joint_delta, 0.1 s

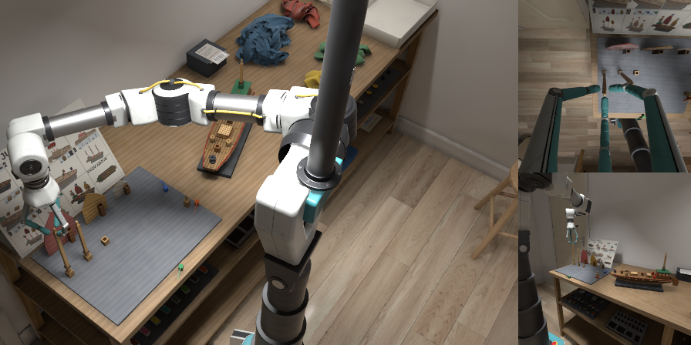R joints 80 -6 -82 47 -106 89 0, 598 168 243, 3 -1 -100, -62 -79 -1, 20, tips 0 -17 199, 14 8 199, -14 8 199. Torso joints 520. Base. Camera -233 734 1524, 27 -59 -76, -89 -46 5

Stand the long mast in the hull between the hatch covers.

R480495490485491479496500i500500500m499500499 B500500500
